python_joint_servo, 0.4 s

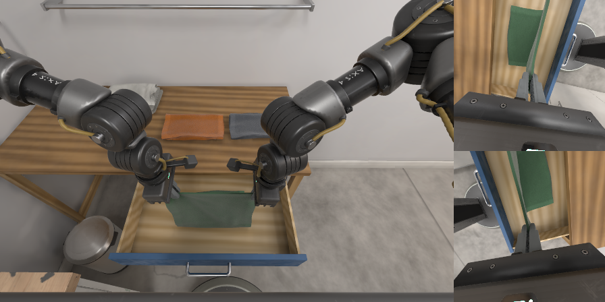R joints 102 10 -119 130 -58 -15 114, 383 -79 988, 11 13 -99, 99 -2 10, 3. L joints 99 25 -112 136 -65 -15 105, 384 143 1000, 10 -14 -98, -99 2 -11, 6. Torso joints 831. Base. Head 0 52. Camera 124 0 1519, 61 0 -79, 0 -100 0
right.servo_j([1.785, 0.182, -2.068, 2.268, -1.004, -0.268, 1.996])
right.gripper.move(0.003)
left.servo_j([1.728, 0.433, -1.959, 2.367, -1.135, -0.264, 1.840])
left.gripper.move(0.006)
torso.move(0.831)
base.move(0.000, 0.000, 0.000)
head.move(0.000, 0.909)

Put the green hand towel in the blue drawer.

right.servo_j([1.702, 0.211, -2.100, 2.111, -0.967, -0.281, 1.809])
right.gripper.move(0.000)
left.servo_j([1.640, 0.454, -1.973, 2.195, -1.098, -0.288, 1.646])
left.gripper.move(0.005)
